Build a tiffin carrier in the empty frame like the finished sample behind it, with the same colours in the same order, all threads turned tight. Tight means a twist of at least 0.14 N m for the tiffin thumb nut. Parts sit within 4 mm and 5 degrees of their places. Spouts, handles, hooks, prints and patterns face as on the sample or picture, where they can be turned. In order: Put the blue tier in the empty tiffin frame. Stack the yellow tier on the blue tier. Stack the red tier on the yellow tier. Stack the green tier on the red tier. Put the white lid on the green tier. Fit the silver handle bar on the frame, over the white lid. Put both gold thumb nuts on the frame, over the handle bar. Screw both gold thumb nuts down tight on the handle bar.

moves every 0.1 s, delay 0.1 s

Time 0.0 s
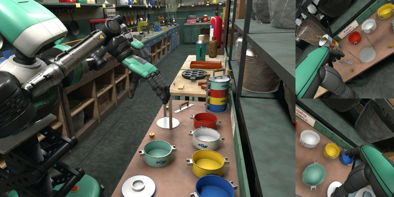C522 R498558404500600500595500470096t515488623i521606624m504606625r487607622l472604602e427537345 L485555501501600500405501531096t515512623i521394624m504394625r487393622l472396602e422561562

hold
B501499505
B503497516
L500500500 B507494533
R500500500 B511492548
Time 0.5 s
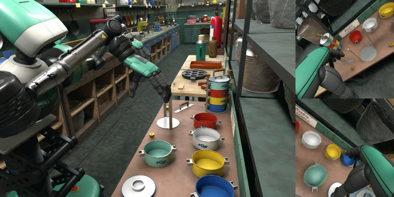C522 R501558409501600500597500474096t515488623i521606624m504606625r487607622l472604602e432537347 L483555506501600500404501527096t515512623i521394624m504394625r487393622l472396602e417561563

B514490561
B515489569
B516488575
B516487575
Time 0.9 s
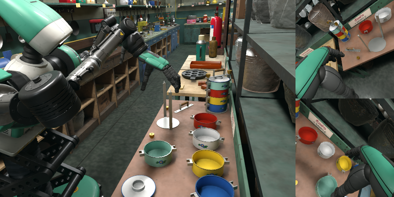C522 R510558430500600500600500492096t515488623i521606624m504606625r487607622l472604602e455537357 L475555522501600500400501509096t515512623i521394624m504394625r487393622l472396602e400561566

B516488570
B514490561
B511492550
B507494536
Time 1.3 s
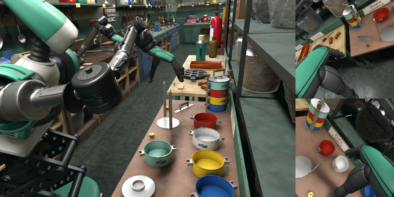C522 R516558452500600500599500510096t515488623i521606624m504606625r487607622l472604602e474537370 L464555537501600500400501491096t515512623i521394624m504394625r487393622l472396602e382561567

B504497519
hold
hold
hold
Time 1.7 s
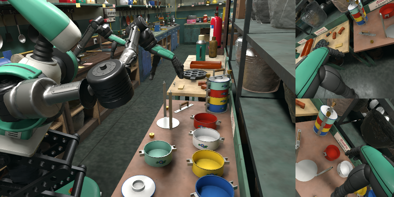C522 R516558457500600500599500513096t515488623i521606624m504606625r487607622l472604602e477537373 L462555539501600500401501488096t515512623i521394624m504394625r487393622l472396602e379561566

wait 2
Lr500504501
Li501500500m501500500r500524499l501512505
Li502500500m502500500r501558481l504543504
Li502500500r502559455l507563480
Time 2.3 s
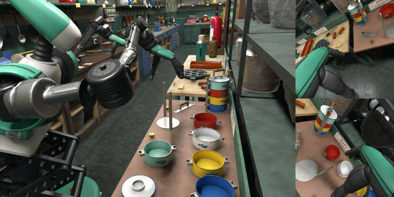C522 R516558457500600500599500513096t515488623i521606624m504606625r487607622l472604602e477537373 L462555539501600500401501488096t515512623i522395624m505394625r487423620l473412608e379561566

Lr503538450l506550456
Lr502511468l503522458
Ll500502476
Ll500499494
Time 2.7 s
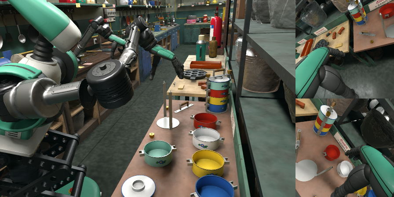C522 R516558457500600500599500513096t515488623i521606624m504606625r487607622l472604602e477537373 L462555539501600500401501488096t515512623i523394624m506394625r490461571l479462564e379561566

Ri500501500 Lr500499495l500499496
Rt500495498i500506497m500503498r500501500
Rt497487493i500514492m500510494r500506497l500503498
Rt500481488i500520487m500514491r500511493l500507495
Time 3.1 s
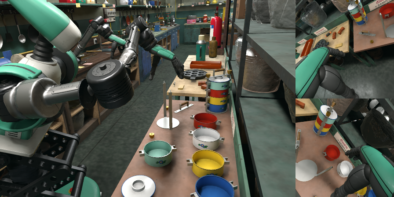C522 R516558457500600500599500513096t515483621i521609623m504610623r487608621l472605602e477537373 L462555539501600500401501488096t515512623i523394624m506394625r490460566l478461560e379561566

Rt500481486i500520485m500520486r500519487l498515488
Rt500489491i500513489m500514489r500514489l498516486
Rt501494494i500507493m500509492
Rt501498497r500507494
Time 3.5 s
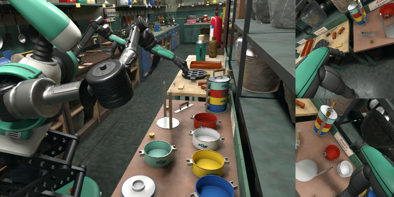C522 R516558457500600500599500513096t514465608i521629608m504629609r487626608l470621588e477537373 L462555539501600500401501488096t515512623i523394624m506394625r490460566l478461560e379561566

Rr500505496l499504495
R501500497500501500500t500504504i500494505m500496504r500496503l502496505
R503500489500504500500t500510509i500488510m500491509r500488510l502490510
R506503477499508500500t500511509i500487510m500489510l502489511
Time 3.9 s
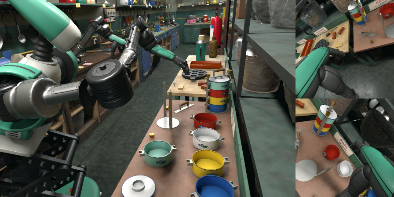C522 R516558455500600500599500511096t515468611i521625612m504626612r487624610l472617592e477537372 L462555539501600500401501488096t515512623i523394624m506394625r490460566l478461560e379561566

R509509465498513500500t500510507i500487509m500488509r500489508l500495505
R512516456498516500500t500507504i500493504m500493504r500494504l500496503
R513521452498517500500t500505503i500495503m500494504r500496503l500498501e493509471
R513523452498517500500t500504502m500497502r500498501e492508471
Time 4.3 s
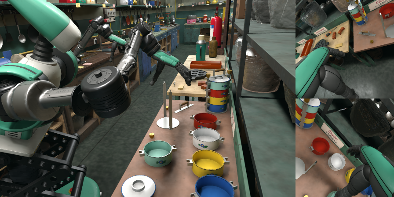C522 R521564439500600498600500491096t515479618i521613620m504615621r487614618l472609599e475540362 L462555539501600500401501488096t515512623i523394624m506394625r490460566l478461560e379561566

R513523452498517500500i500496502m500497501
R513525453498518501500t500494496i500499500m500499500
R514523453498518501500t500499500i500501500
R513523453498518501500t500502501i500502499l499502498
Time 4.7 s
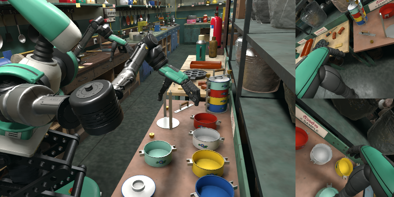C522 R526573419498600496594500466096t515477617i521611621m504612622r487613618l473607600e471545352 L462555539501600500401501488096t515512623i523394624m506394625r490460566l478461560e379561566

R513523453498517500500t502504502e490507481
R513524453498517501500t500502501e490506482
R513523453498517501500e490507484
R513524453498518501500e491509486
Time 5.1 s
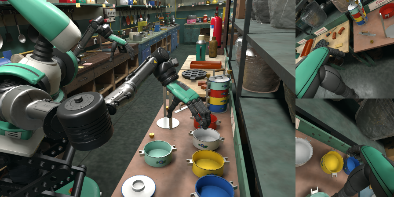C522 R531583400496600495583501445096t516481620i521612621m504612622r487613618l473606601e467548344 L462555539501600500401501488096t515512623i523394624m506394625r490460566l478461560e379561566

R513524453498518501500e492508488
R513525453498517501500e493508490
R513524454498517501500e494508492
R513524454498517501500e495507494
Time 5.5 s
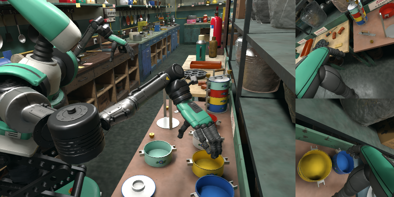C522 R536593381493600494567500426096t515481620i521612621m504612622r487613618l473606601e463551340 L462555539501600500401501488096t515512623i523394624m506394625r490460566l478461560e379561566

R512527455499517501500e497508496
R511525459499516500500
R508522471499512500500
R505516483499508500500
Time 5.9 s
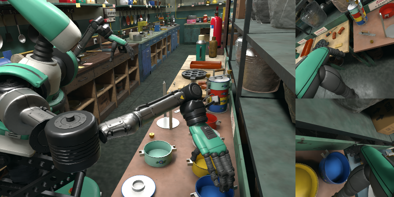C522 R540603364490599495549501413096t515481620i521612621m504612622r487613618l473606601e462555339 L462555539501600500401501488096t515512623i523394624m506394625r490460566l478461560e379561566

R502508493499504500500
hold
hold
hold
hold
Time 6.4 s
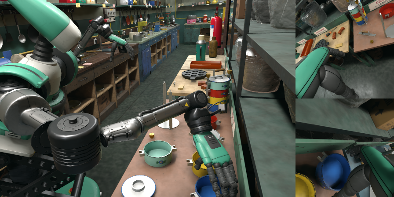C522 R541606363490599495546500411096t515481620i521612621m504612622r487613618l473606601e463556339 L462555539501600500401501488096t515512623i523394624m506394625r490460566l478461560e379561566

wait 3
R502499499
R505500498
R504509499
R501518499
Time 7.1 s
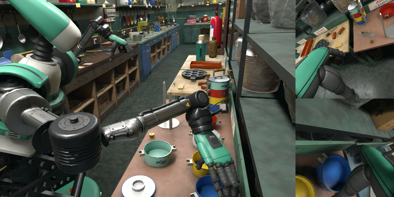C522 R542607362490599495546500411096t515481620i521612621m504612622r487613618l473606601e463556340 L462555539501600500401501488096t515512623i523394624m506394625r490460566l478461560e379561566

R500521500500499500500
R500516500
R500509500
R499503500
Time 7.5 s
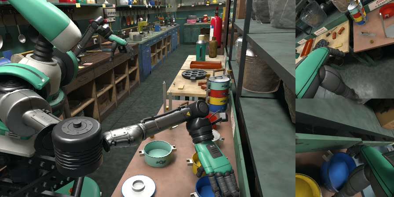C522 R542613362490599495547500412096t515481620i521612621m504612622r487613618l473606601e463559340 L462555539501600500401501488096t515512623i523394624m506394625r490460566l478461560e379561566

hold
hold
R500500500t500504502i500498501m500498501r500498501l499496502
R500501500t500506503i500496503m500495503r500496503l499495503
Rt500506503r500496503l500495503
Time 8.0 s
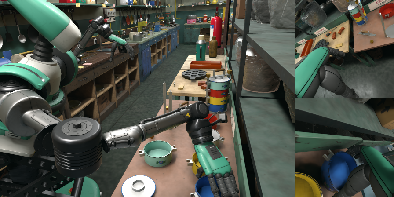C522 R542614362490599495547500412096t515483621i521611621m504611622r488612619l472603603e463559340 L462555539501600500401501488096t515512623i523394624m506394625r490460566l478461560e379561566

Rt500506502i500494503m500495502r500495502l500495503
R500500500t500501500i500497501m500495501r500494501l500495502
Rm500495501r500494500l500496502
Rm500494500r500494500
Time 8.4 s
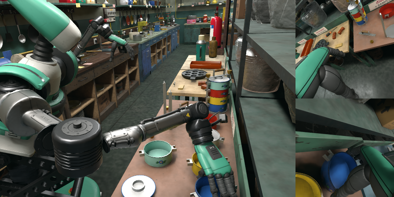C522 R542614362490599494547500412096t515485622i521609623m504605625r488605621l472595607e463559341 L462555539501600500401501488096t515512623i523394624m506394625r490460566l478461560e379561566

Ri500499500m500495500r500494500l500496502
Rm500495500r500494500
Rt499515504i500491504m500497501r500499500l500505498
Rt500530505i500483505m500493501
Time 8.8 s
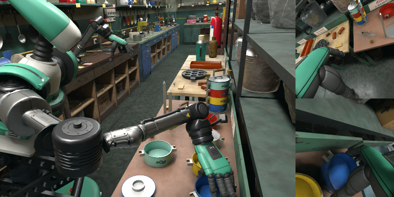C522 R542614362490599494547499412096t516484622i521608623m504601625r488597621l472592608e463559341 L462555539501600500401501488096t515512623i523394624m506394625r490460566l478461560e379561566

Rt500543504i500478505m500489501
Rt501540503m500487500
Rt501542504i499474505m500482500r500496500l500498501
Ri499475505r500493501
hold
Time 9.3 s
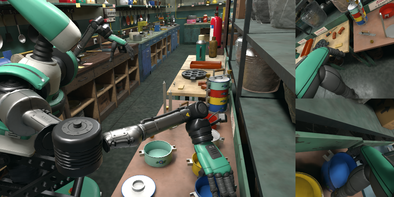C522 R542614363490599494547500412096t515488623i521606624m504603625r487599621l472597606e463559341 L462555539501600500401501488096t515512623i523394624m506394625r490460566l478461560e379561566

hold
hold
R500490499500499500500
R500477499500496500500
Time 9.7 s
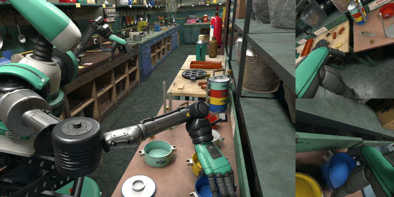C522 R542613362490599495548500412096t516488623i521605624m503602626r487598622l472596606e463558340 L462555539501600500401501488096t515512623i523394624m506394625r490460566l478461560e379561566

R500459502500492500500e496482493
R498448506500488500500
R497442512500486500500
R496445518500485501500i499478504
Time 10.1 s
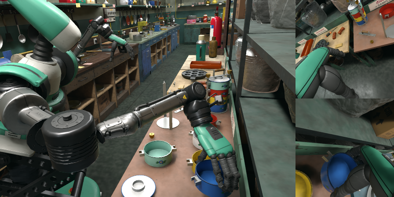C522 R541594364491599493560500420096t516488623i521605625m503602626r487598622l472596606e461551337 L462555539501600500401501488096t515512623i523394624m506394625r490460566l478461560e379560566

R495449527500485501500
R493454534500485500500e505483507
R490461541500486500500e508484511
R489467547500486500500t499543503m501483499e510486515
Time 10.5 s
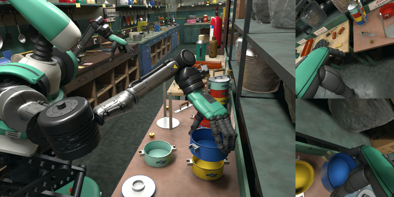C522 R539575377493599491575500434096t516488623i521604625m503602626r487598622l472596606e463545340 L462555539501600500401501488096t515512623i523394624m506394625r490460566l478461560e379560566

R489476551500485500500e512490518
R489479554500485500500e512491520
R487484554500485501500e513492523
R487484555500486500500e513492525
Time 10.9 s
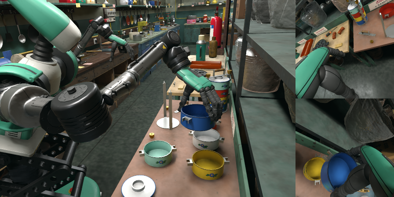C522 R534566399494599489587500452096t516488623i521604625m503602625r487598622l472596606e468541348 L462555539501600500401501488096t515512623i523394624m506394625r490460566l478461560e379561566

R488485555501486500500e512493526
R488486555501485500500e510486527
R488485555500485500500t498541503m502482500r502494501e507481527
R487485554500486500500e507483530
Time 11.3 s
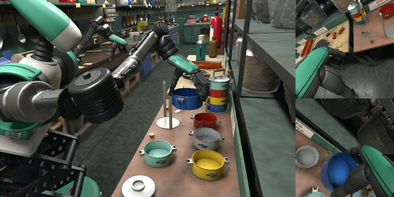C522 R530560421497599488596499471096t516488623i521604625m503602625r487598622l472596606e473535359 L462555539501600500401501488096t515512623i523394624m506394625r490460566l478461560e379561566

R487485555500486500500e507488533
R488485555501485500500e506490534
R488485555501485500500e504490535
R487486554501485500500
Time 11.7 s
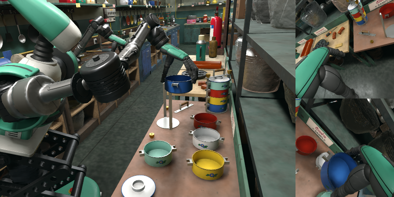C522 R526555444499599488600500491096t515488623i521604625m504602626r488598622l472596606e475531373 L462555539501600500401501488096t515512623i523394624m506394625r490460566l478461560e379561566

R486491555500486500500
R487498555500486499500
R488510553500485499500
R489522547501485500500e500507525
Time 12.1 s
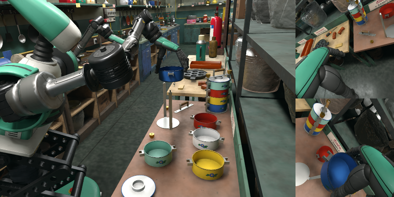C522 R521554466502599487599499511096t515488623i522604625m504602626r488598622l472596606e476530389 L462555539501600500401501488096t515512623i523394624m506394625r490460566l478461560e379561566

R492534535501486500500
R495538521501488500500
R497535510500491500500
R498524503500494500500
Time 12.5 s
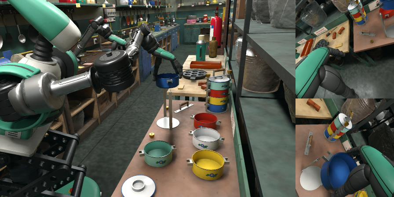C522 R519568477504599488596500528096t515488623i522604625m504602626r488598622l472596606e477536393 L462555539501600500401501488096t515512623i523394624m506394625r490460566l478461560e379561566

R499511500
R499503499501499500500
Rt500541504i498479504r501494501
hold
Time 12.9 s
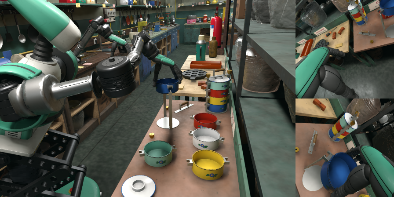C522 R518571477504599489595499531096t515488623i521604625m504602626r488598622l472596606e478538391 L462555539501600500401501488096t515512623i523394624m506394625r490460566l478461560e379561566

hold
R500499500
R500500500501500500500
R500501499504500500500
R500502499504500501500
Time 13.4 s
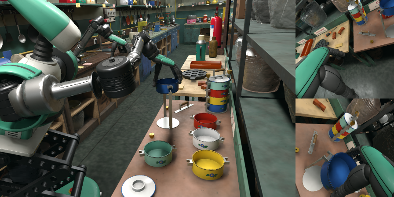C522 R519571477504599491595499531096t515488623i521604625m504602626r488598622l472596606e478539390 L462555539501600500401501488096t515512623i523394624m506394625r490460566l478461560e379561566

R499504499
R499505500501500500500
R500506500
R500505500t501541504i498480504r501495501
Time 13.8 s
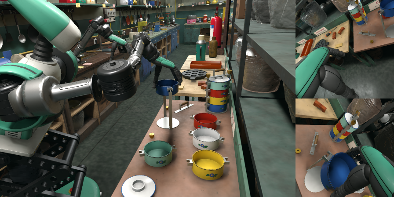C522 R518573477504600493595498531096t515488623i521604625m504602626r488598622l472596606e478540389 L462555539501600500401501488096t515512623i523394624m506394625r490460566l478461560e379561566

R500505500
R499503500
hold
hold
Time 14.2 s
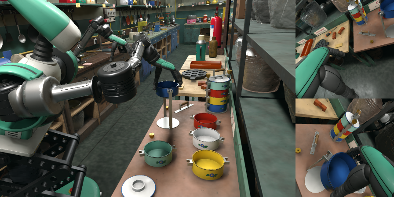C522 R518575477504600493595498531096t516488623i521605624m504602626r488598622l472596606e478541389 L462555539501600500401501488096t515512623i523394624m506394625r490460566l478461560e379561566

hold
R500509500
R500519500e501506498
R499531499e502511498
R499536499e501515497
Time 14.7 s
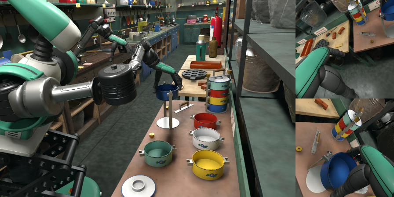C522 R518582477504600493595499531096t516488623i521605624m504602626r488598622l472596606e479543388 L462555539501600500401501488096t515512623i523394624m506394625r490460566l478461560e379561566

R499540500500499500500e501518498
R499540500t499540504m501481500e500518498
R499542499e500519499
R500539499e500518500
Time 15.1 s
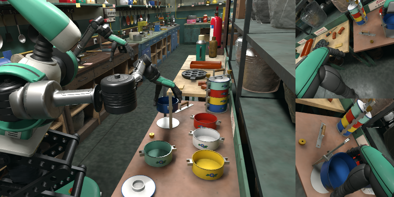C522 R518599477504600493595499532096t516488623i521605624m504602626r488598622l472596606e479551387 L462555539501600500401501488096t515512623i523394624m506394625r490460566l478461560e379561566

R500534500e500515501
R500527500
R499518500
R499512499
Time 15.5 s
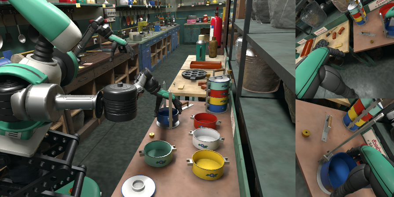C522 R519611477504600493595499531096t516488623i521605624m504602626r488598622l472596606e479556388 L462555539501600500401501488096t515512623i523394624m506394625r490460566l478461560e379561566

R499507500
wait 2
Rt498540504i498480504
Rt498530504i498485503m501486500r501497500
Rt499510503i499495502m500495501r500499500
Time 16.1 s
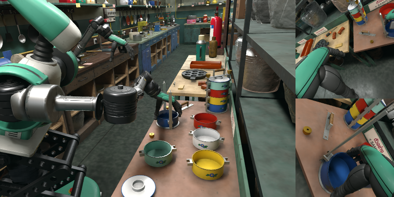C522 R518612477504600493595499531096t516487623i521605624m504603626r488598622l472596606e479557388 L462555539501600500401501488096t515512623i523394624m506394625r490460566l478461560e379561566

Rt500499500i500501500m500501500r500501500
Rt500499499i500501499m500501500r500501500l500501499
Rt501499499i500500499m500502500r500502500l500502499
Rt500499499i500501499m500503500r500503500l500503498
Rt500496497i500509495m500508497r500508499l499507497
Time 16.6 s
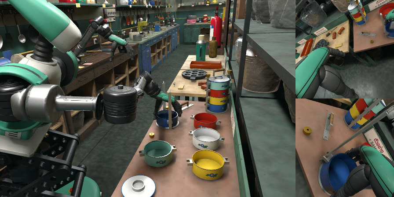C522 R518612477504600493595498531096t516484621i521606624m504605626r488601622l473596607e479557388 L462555539501600500401501488096t515512623i523394624m506394625r490460566l478461560e379561566

Rt499491494i500514490m500513493r500517493l499515491
Rt499490493i501516488m500511493l500515491
Rt499495497i500506494r500510494
Ri500501500
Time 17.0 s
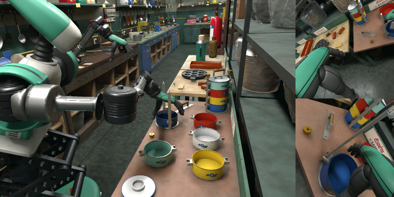C522 R518613477504600493595499531096t515475615i521621614m504618619r487617615l473610598e479557388 L462555539501600500401501488096t515512623i523394624m506394625r490460566l478461560e379561566

R500499500t500500501i500497503r500502499l499505496
hold
R500498500
hold
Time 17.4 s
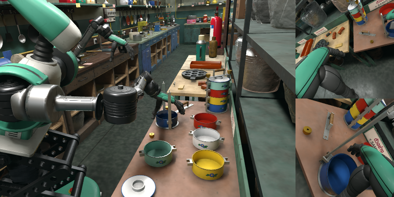C522 R518612477504600493595499531096t515475616i521618617m504618618r487619614l472615594e479557388 L462555539501600500401501488096t515512623i523394624m506394625r490460566l478461560e379561566

R500497500
R500495500
R500486500
R500476500
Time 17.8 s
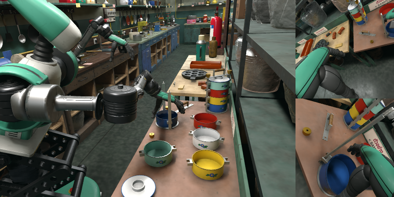C522 R518610477504600493595499531096t515475616i521618617m504618618r487619614l472615594e479556388 L462555539501600500401501488096t515512623i523394624m506394625r490460566l478461560e379561566

R500462500
R500452499e501476500
R500445500e500472501
R501447497500499500500e499475499
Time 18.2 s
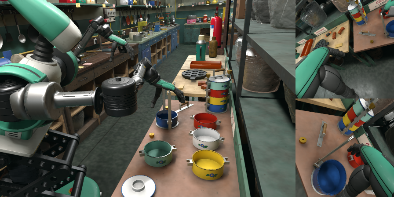C522 R518592477504600493595498531096t515475616i521618617m504618618r487619614l472615594e479548387 L462555539501600500401501488096t515512623i523394624m506394625r490460566l478461560e379561566

R506463482499493500500e499486480
R512482463499485500500e499497458
R516499451499480501500e496507444
R517507448500479501500e492511443
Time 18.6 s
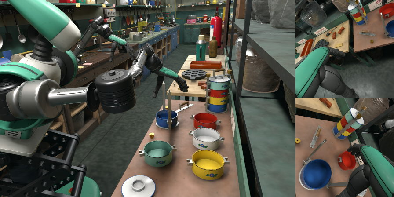C522 R522583465505600493588499548096t515475616i521618617m504618618r487619614l472615594e478545374 L462555539501600500401501488096t515512623i523394624m506394625r490460566l478461560e379561566

R517510448500479500500e488512447
R516512448499479500500e484512450
R516511448499479500500e482511456
R516512448499479500500e481510461
